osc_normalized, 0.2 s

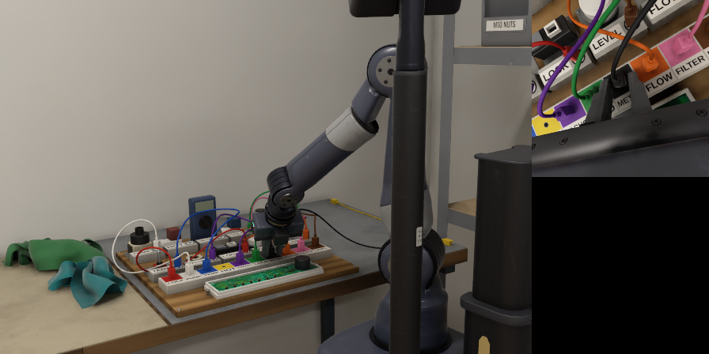R 416 81 54, 53 -21 -82, -37 -93 0, 23. Base. Camera -724 911 547, 79 -57 -22, -59 -81 -3

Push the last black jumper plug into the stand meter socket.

[-0.047, 0.021, 0.076, 0.000, 0.000, 0.000, 0.58, 0.000, 0.000, 0.000]
